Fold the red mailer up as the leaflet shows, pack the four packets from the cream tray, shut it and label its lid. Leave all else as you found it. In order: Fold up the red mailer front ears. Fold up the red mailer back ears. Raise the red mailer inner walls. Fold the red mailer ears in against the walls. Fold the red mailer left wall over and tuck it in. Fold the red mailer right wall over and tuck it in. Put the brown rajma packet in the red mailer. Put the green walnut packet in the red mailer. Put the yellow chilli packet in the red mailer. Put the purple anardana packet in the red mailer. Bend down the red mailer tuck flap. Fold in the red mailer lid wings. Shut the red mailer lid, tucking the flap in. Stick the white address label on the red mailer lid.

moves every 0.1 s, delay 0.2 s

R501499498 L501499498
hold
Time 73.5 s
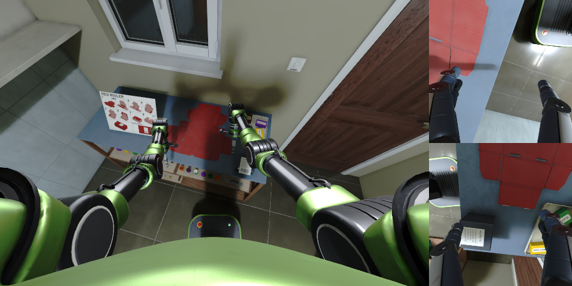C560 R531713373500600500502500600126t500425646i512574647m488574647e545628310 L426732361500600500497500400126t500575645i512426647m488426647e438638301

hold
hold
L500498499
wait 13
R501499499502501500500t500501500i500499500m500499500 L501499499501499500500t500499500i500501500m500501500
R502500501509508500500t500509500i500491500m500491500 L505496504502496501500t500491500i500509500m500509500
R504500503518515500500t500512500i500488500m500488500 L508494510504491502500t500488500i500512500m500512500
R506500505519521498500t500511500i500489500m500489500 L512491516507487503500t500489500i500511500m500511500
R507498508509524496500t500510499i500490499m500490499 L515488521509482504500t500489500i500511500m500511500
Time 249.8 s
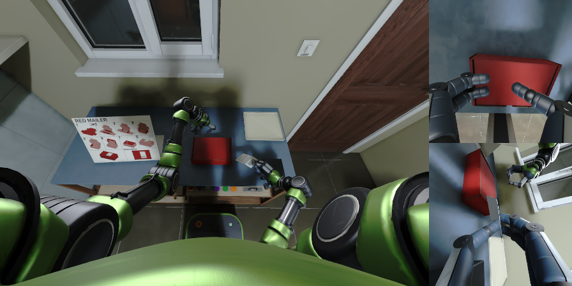C560 R555693329434518573502404526000t500493644i512505647m488506646e541654224 L486690377505600502600496496033t500526630i512476630m488476631e453645291

R434493523498525490500
R434497516502526492500t500510495i500490495
R433498512504527493500
R431500511505527494500
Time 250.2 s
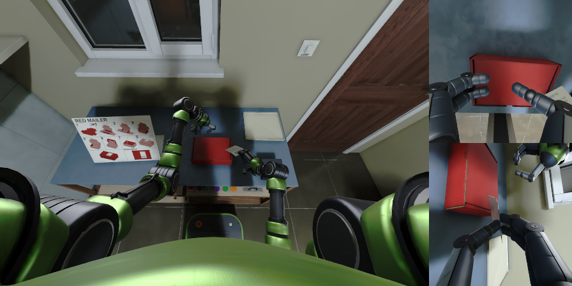C560 R537690342454536581495408538000t500493644i512505647m488506646e553653217 L487690377505600502600495496033t500526630i512476630m488476631e453645291

R428501511505528494500
R433504509505526494500
R447511506505521496500
R464520503503514497500
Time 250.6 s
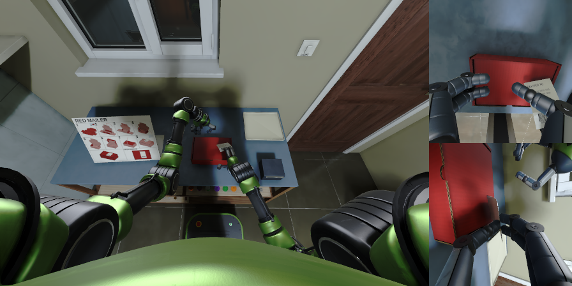C560 R517691347483536592498407536000t500493644i512505646m488506646e565655225 L486690377505600502600496496033t500526630i512476630m488476631e453645292

R481527500502508499500
R492526499
R498519499
R500510499
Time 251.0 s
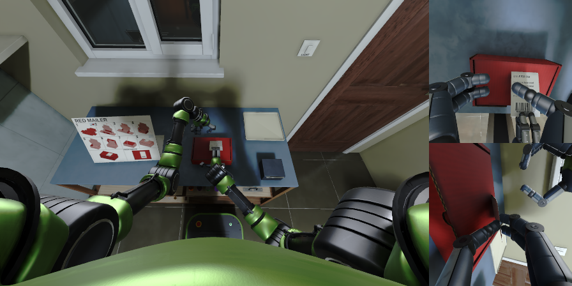C560 R504696349503533594501405533000t500493644i512505646m488506646e561657238 L487690376505600502600495496033t500526630i512476630m488476631e453645291

hold
hold
hold
hold
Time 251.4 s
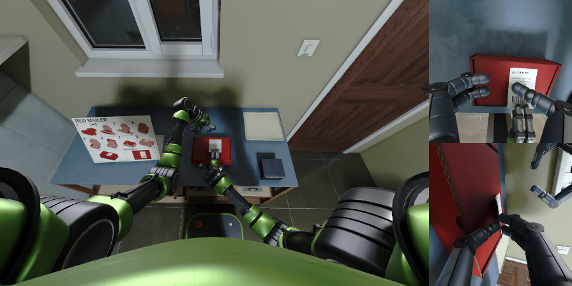C560 R503701349504532595501405532000t500493644i512505646m488506646e559657239 L487690377505600502600495496033t500526630i512476630m488476631e453645291

L512507497
L525516494
L539526491
L545532490
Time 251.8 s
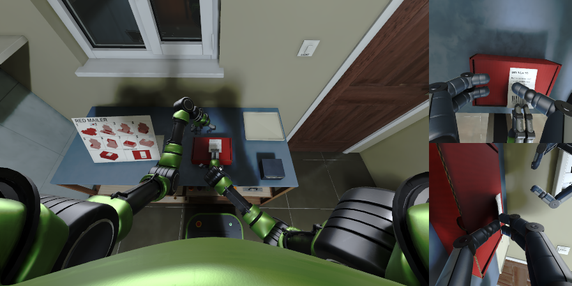C560 R503701349504532595501405532000t500493644i512505646m488506646e560657239 L487690376505600502600495496033t500526630i512476630m488476631e453645291

L541536490
L530537491
L518533494
L508529496
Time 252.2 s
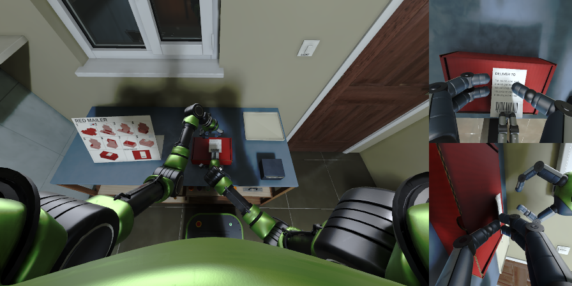C560 R503701349504533594501405532000t500493644i512505646m488506646e559657239 L500700374504600501600496496033t500526630i512476630m488476631e457645290

L503523497
L501518498
L500512498
hold
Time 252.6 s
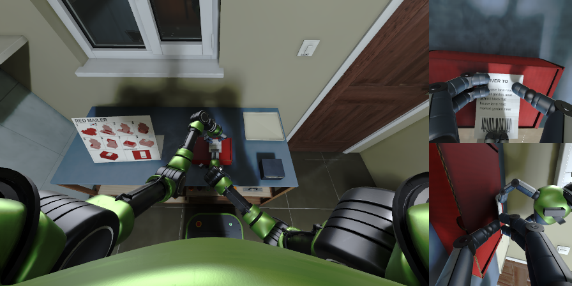C560 R503701349504533594501405532000t500493644i512505646m488506646e560657239 L504710373504600502600496496033t500526630i512476630m488476631e459645290

Lm500499501
Lt500500501i500499502
Lm500499502
Lt500499500i500500501m500500501
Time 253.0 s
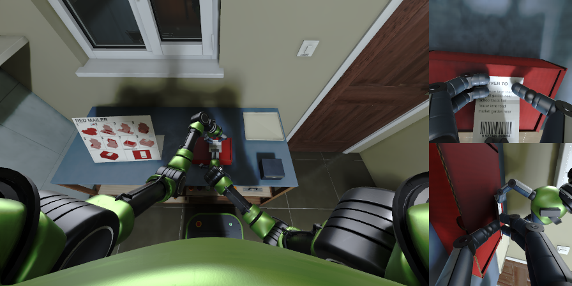C560 R503701350504532595501405532000t500493644i512505646m488506646e559657240 L504710373505600503600495496033t500525629i512476629m488476629e459645291

Rt500507497i500492497m500494498 Lt500497500i500502501m500502501
Rt500503499i500497499m500498499 Lt500496499i500503500m500503500
Rt500499500i500501500m500501500 Lt500496499
Rt500498500i500502500m500502500
Rt500497500i500503500m500503500
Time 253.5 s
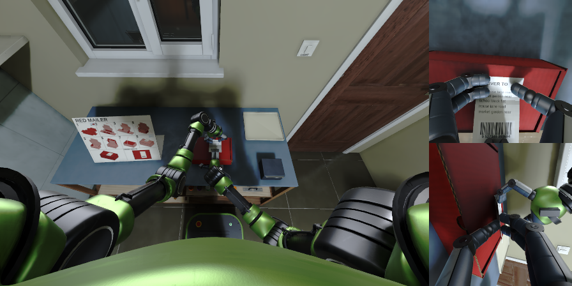C560 R503701350504532595501405532000t500492645i512506647m488506646e559657240 L504711374505600503600495496029t500523627i512477628m488477628e459645291

Rt500496500i500505500m500505500 L500507498499500500500t500500501i500500502m500500502
Rt500486500i500514500m500513500
Rt500484500 Lt500502502i500499502m500499502
Rt500485500
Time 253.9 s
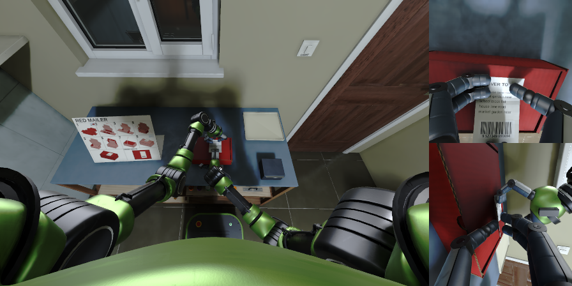C560 R503701350504532595501405532004t500488645i512510647m488510646e559657240 L504711374504600502600496496027t500522627i512478628m488478628e459645291

Rt500488501
Rt500489501 Lt500503502
Lm500498502
Rt500491502 Li500498502
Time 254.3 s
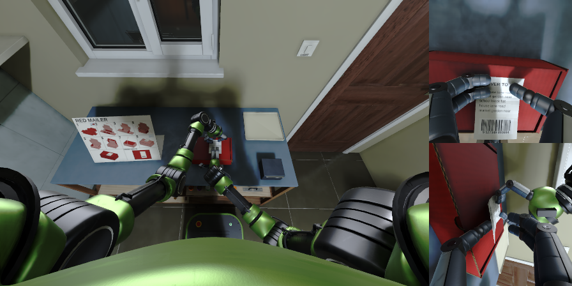C560 R503700350504532595501405532026t500477644i512521647m488520646e559657240 L504711374504600502600496496027t500522627i512478628m488478628e459644292

Li500498503
hold
hold
hold
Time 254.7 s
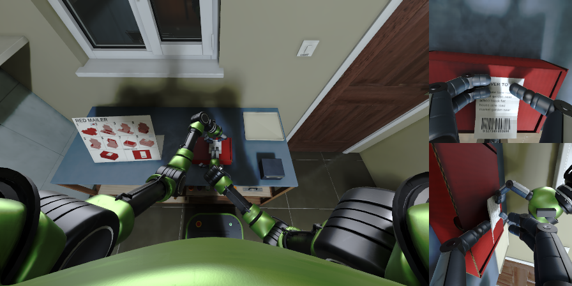C560 R503700350504533594501405533028t500476645i512521647m488521646e559657240 L504711374504600502600496496027t500522627i512478628m488478628e459644292

R500503498t500493502
R500503496
R500502494t500494502
R500501493t500495501
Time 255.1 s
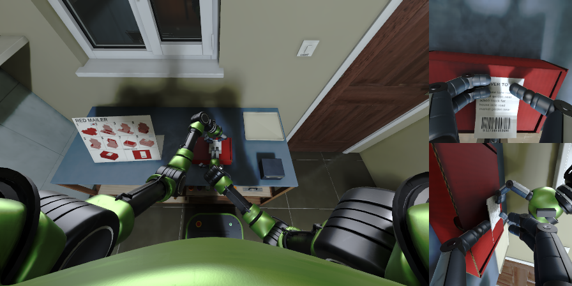C560 R503700350504533594501406533029t500475646i512521647m488521646e559657240 L504711374504600502600496496027t500522627i512478628m488478628e459644292

R500501491
R500500489t500498500
R500499487
R500498485t500500499
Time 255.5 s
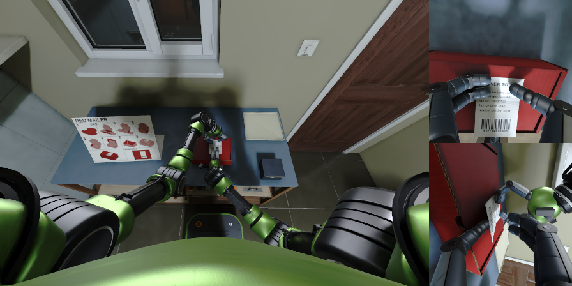C560 R503700349504532595501405532031t500472647i512521647m488521646e560657239 L504711373504600502600496496027t500522627i512478628m488478628e459645291

R501497484t500502498
R501496483t500504498
Rt500505498
R500498494t500504500
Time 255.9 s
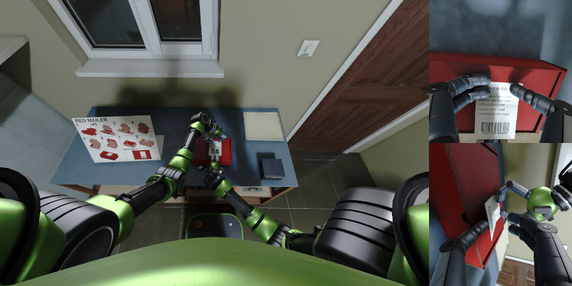C560 R503699345504532595501405532032t500472646i512521647m488521646e562657238 L504711373505600502600496496027t500522627i512478628m488478628e459645291

Rt500504500
hold
Rt500501500
hold
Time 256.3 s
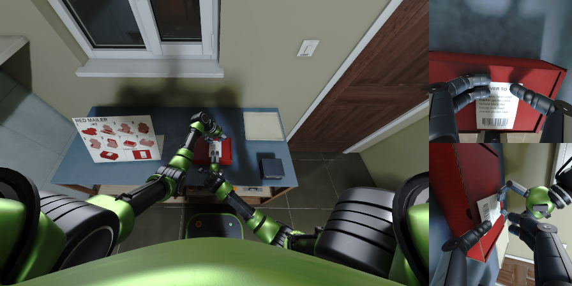C560 R503699343504532595501405532026t500477646i512521647m488521646e563657237 L504711374505600502600496496027t500523627i512478628m488478628e459644291

hold
hold
hold
R500501501
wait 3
R503493486t500496500i500504500m500505501 L499500497t500503502
R509486474t500488500i500513500m500513501 L499493495i500497502
R527484466499500502500t500480500i500520500m500521500 L499491483t500504502i500496502m500496502
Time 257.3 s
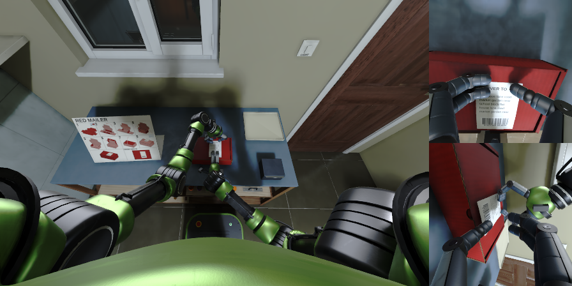C560 R503699343504532595501405532026t500478646i512521647m488521646e563657237 L504711374505600502600496496027t500523627i512478628m488478628e459644291

R548485467499501504500t500478500i500522500m500522500 L499492471t500504502i500496502m500496502
R564487469499502505500 L499498471i500497501
R570488471500502505500 L499505479t500501500
R564490476500502505500 L499509490i500499500
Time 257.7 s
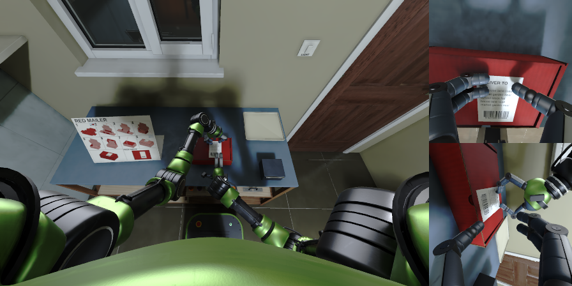C560 R509695333503534594503406533062t500459646i512539647m488539647e572655228 L504709369505600502600496496034t500526629i512475630m488475630e458647286

R554493481 L500509497
R535495488i500501500 L499501499
R519497493501501501500 L499495497
L499493486
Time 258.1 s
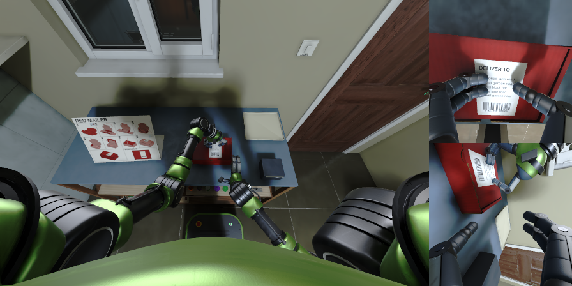C560 R530692327503535594509406534078t500452646i512547647m488547647e579648211 L504710365504600502600496496036t500527629i512474630m488474630e457649283

L499493475
L499499474
L499506481
L499510490
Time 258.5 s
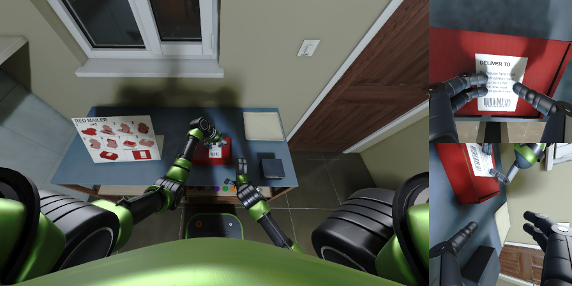C560 R534691324503534594510406534078t500452646i512547647m488547647e579646205 L504709363504600502600496496037t500527629i512473631m488473631e456650279

L500509496
L500500499
L500494497
L500492487
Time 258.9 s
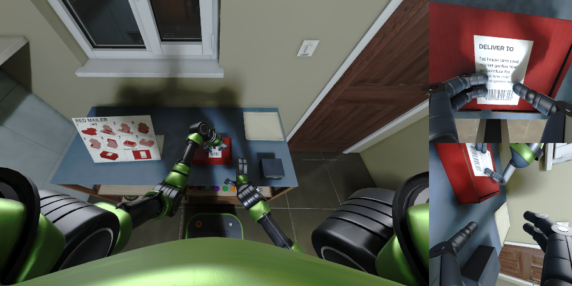C560 R535691325503534594510406533078t500452646i512547647m488547647e580646205 L503711358504600502600496496037t500527629i512474630m488474630e455652276

L499493477
L499499476
L499506483
L499510492
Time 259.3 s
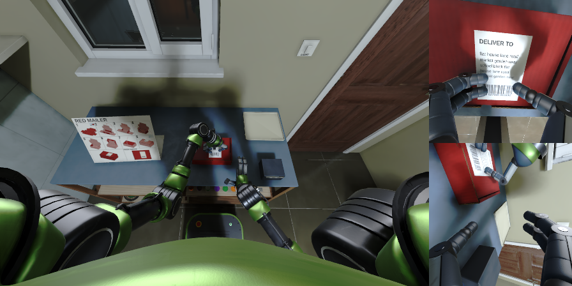C560 R535691324503534594510406533078t500452646i512547647m488547647e579646205 L503709354504600502600496496037t500527629i512473631m488473631e455653272

L499510497
L500507499
hold
hold
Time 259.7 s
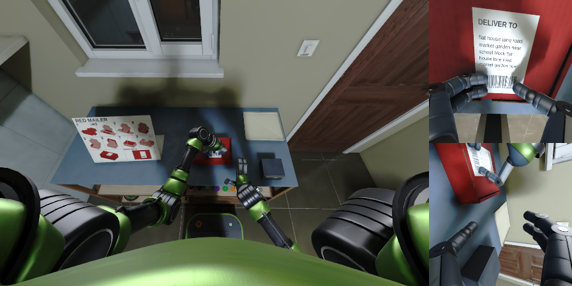C560 R535691325503534594510406533078t500452646i512547647m488547647e580646205 L503711351504600502600496496037t500527629i512474630m488474630e454654270

hold
L499490499t500511505i500490506m500490506
L494475498500500500500t500522517i500478518m500478518
L478464495504502501500t500523516i500476517m500476517
L459461492507504501500t500512509i500481511m500482511
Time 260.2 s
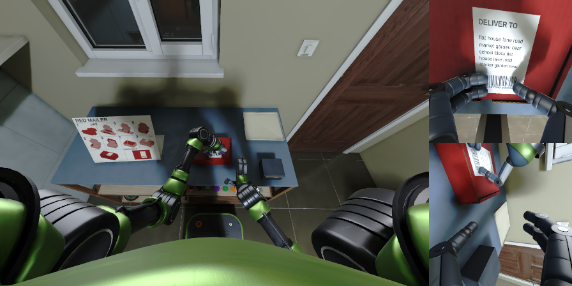C560 R535691325503534594510406533078t500452646i512547647m488547647e580646206 L503711351504600502600496496037t500527629i512474630m488474630e454654270

L442464488510505502500i500495502m500495502
L432467487512506502500t500499500i500502499m500502499
L428471486513506503500t500499500i500505499m500504499
L427472486513507503500m500503499
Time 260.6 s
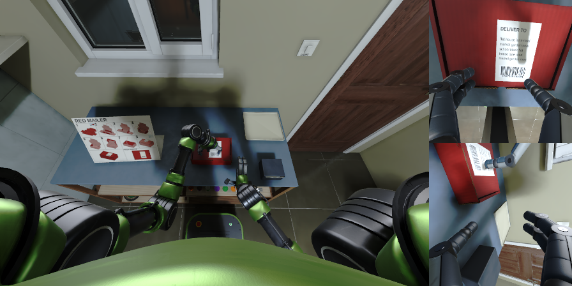C560 R535691324503534594510406533078t500452646i512547647m488547647e579646205 L493699349504600508600497493085t500550645i512448648m488448648e450655263

L426473486513507504500
L428474487513507504500
R500500499 L435477488512506503500
L446481490510505503500
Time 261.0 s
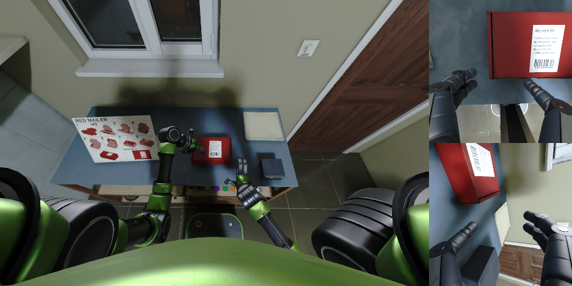C560 R535691325503534594510406533078t500452646i512547647m488547647e580646205 L471690346503598522599501486080t500549645i512452647m488452647e446657253

L464487493507503502500
hold
L492497498
hold
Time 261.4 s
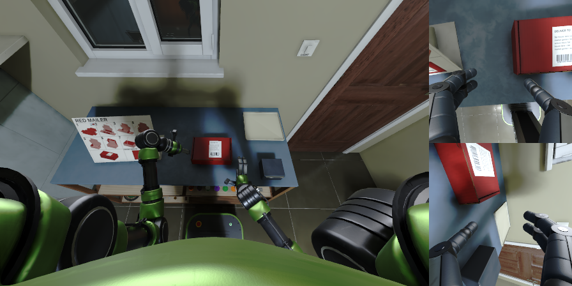C560 R535691325503534594510406533078t500452646i512547647m488547647e580646205 L454685344502595532598505481080t500549645i512452647m488452647e445657247

hold
hold
hold
hold
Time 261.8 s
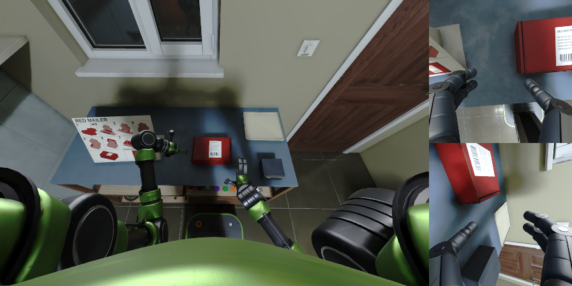C560 R535691325503534594510406533078t500452646i512547647m488547647e580646205 L450683343502594534598506480080t500549645i512452647m488452647e445657247

hold
hold
hold
hold
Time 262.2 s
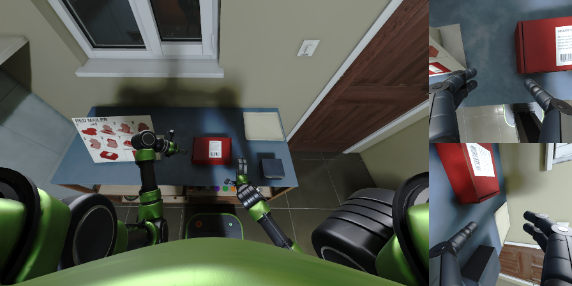C560 R535691325503534594510406533078t500452646i512547647m488547647e580646205 L450683343501594534598506480080t500549645i512452647m488452647e445657247

hold
hold
hold
hold
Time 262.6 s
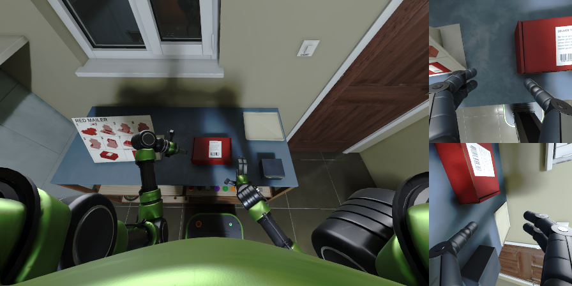C560 R535691325503534594510406533078t500452646i512547647m488547647e580646205 L450683343501594534598506480080t500549645i512452647m488452647e445657247

done
